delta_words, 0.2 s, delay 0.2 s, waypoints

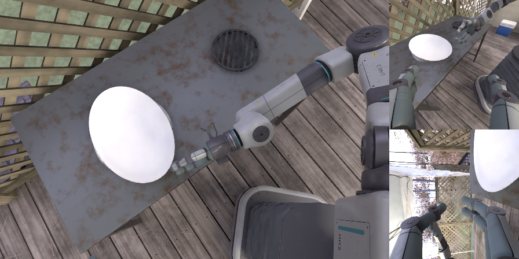R -63 685 86, -90 11 -42, 8 99 10, 27, tips 0 -23 146, 12 21 147, -12 21 147. L -171 609 -164, 26 58 77, 94 4 -34, 126, tips 0 75 145, 12 -74 147, -12 -74 147. Camera 855, -2 96 27, 100 3 0

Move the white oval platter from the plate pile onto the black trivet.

R down 30 near 20 tipnear 2 cw 14 tipleft 1 open 1t500500500i500500500m500500500 L down 1
